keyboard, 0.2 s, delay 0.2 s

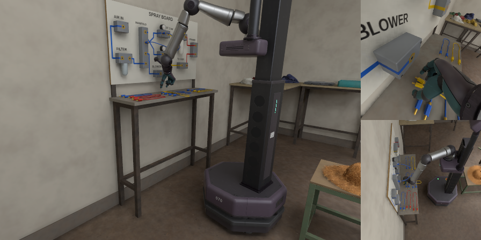R -115 164 1594, -36 91 23, 54 0 84, 34, tips 15 12 124, 15 79 125, 6 43 75, -10 40 66, -21 39 60. Base. Camera 996, 0 25 97, 100 -2 0

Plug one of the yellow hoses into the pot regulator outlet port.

> a1 f2 w1 x23 thumb 0 6 0 index 1 -7 0
